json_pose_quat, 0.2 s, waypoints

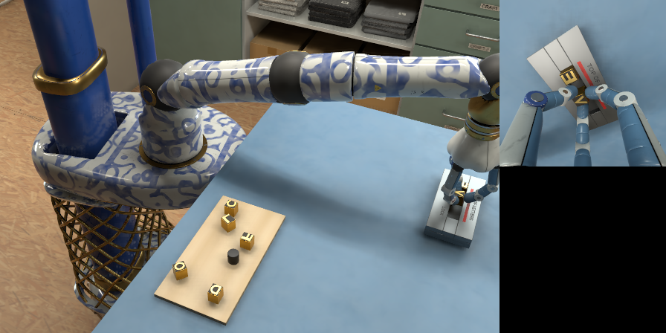R 681 -108 904, 2 1 -100, 36 -93 -1, 15, tips 0 -17 146, 12 6 145, -14 8 146. Base. Camera 504 -903 1604, -21 72 -66, 96 27 0
{"arm": {"position": [0.681, -0.108, 0.904], "rotation": [0.005, -0.983, -0.184, -0.011], "gripper": 0.015, "thumb": [0.000, -0.017, 0.146], "index": [0.012, 0.006, 0.145], "middle": [-0.014, 0.008, 0.146]}, "base": [0.000, 0.000, 0.000]}

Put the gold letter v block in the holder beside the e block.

{"arm": {"position": [0.682, -0.109, 0.900], "rotation": [0.004, -0.983, -0.184, -0.008], "gripper": 0.001, "thumb": [0.000, -0.008, 0.142], "index": [0.010, 0.004, 0.144], "middle": [-0.007, -0.002, 0.141]}}
